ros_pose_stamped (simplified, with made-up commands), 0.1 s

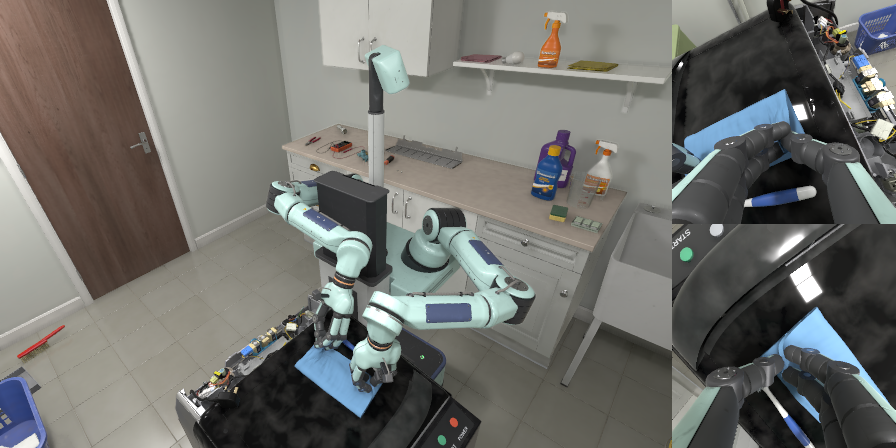R -494 -345 993, -1 16 -99, -80 60 10, 0, tips 0 -11 178, 15 9 179, -15 8 179. L -504 -181 1026, -51 2 -86, 19 98 -9, 0, tips 0 7 177, 15 -1 176, -15 -11 180. Camera -961 -733 1869, 59 60 -54, 69 -73 -6
right_pose: {position: {x: -0.4940, y: -0.3452, z: 0.9932}, orientation: {x: -0.444, y: 0.893, z: 0.074, w: 0.033}}
right_gripper: {position: 0.0000}
right_thumb: {thumb_x: 0.0000, thumb_y: -0.0111, thumb_z: 0.1783}
right_index: {index_x: 0.0152, index_y: 0.0091, index_z: 0.1792}
right_middle: {middle_x: -0.0152, middle_y: 0.0085, middle_z: 0.1795}
left_pose: {position: {x: -0.5035, y: -0.1805, z: 1.0261}, orientation: {x: -0.104, y: -0.958, z: 0.017, w: 0.265}}
left_gripper: {position: 0.0000}
left_thumb: {thumb_x: 0.0000, thumb_y: 0.0073, thumb_z: 0.1770}
left_index: {index_x: 0.0152, index_y: -0.0006, index_z: 0.1764}
left_middle: {middle_x: -0.0152, middle_y: -0.0105, middle_z: 0.1796}

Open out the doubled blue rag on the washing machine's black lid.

right_pose: {position: {x: -0.5022, y: -0.3493, z: 1.0139}, orientation: {x: -0.443, y: 0.893, z: 0.074, w: 0.033}}
right_thumb: {thumb_x: 0.0000, thumb_y: 0.0179, thumb_z: 0.1633}
right_index: {index_x: 0.0152, index_y: -0.0109, index_z: 0.1692}
right_middle: {middle_x: -0.0152, middle_y: -0.0115, middle_z: 0.1695}
left_pose: {position: {x: -0.5123, y: -0.1856, z: 1.0469}, orientation: {x: -0.105, y: -0.958, z: 0.021, w: 0.267}}
left_thumb: {thumb_x: 0.0000, thumb_y: -0.0176, thumb_z: 0.1632}
left_index: {index_x: 0.0152, index_y: 0.0140, index_z: 0.1689}
left_middle: {middle_x: -0.0152, middle_y: 0.0133, middle_z: 0.1687}
